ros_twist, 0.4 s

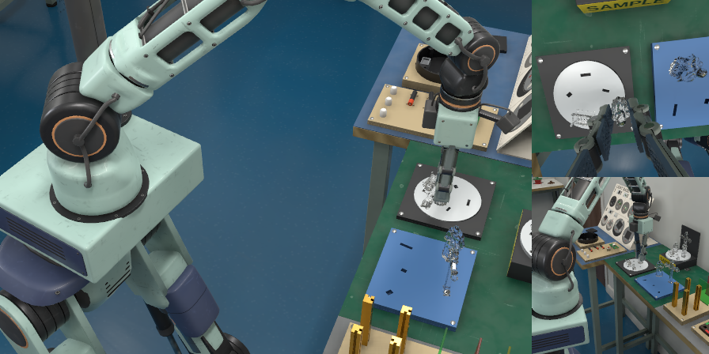R 430 400 87, 0 -1 -100, 35 -94 1, 22. Base. Camera 731 -580 1034, -41 60 -69, 83 55 -2

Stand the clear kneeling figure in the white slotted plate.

twist: {linear: {x: -0.006, y: 0.165, z: -0.008}, angular: {x: -0.01, y: 0.01, z: 0.73}}
gripper: {position: 0.000}
cmd_vel: {linear: {x: 0.000, y: 0.000}, angular: {z: 0.000}}
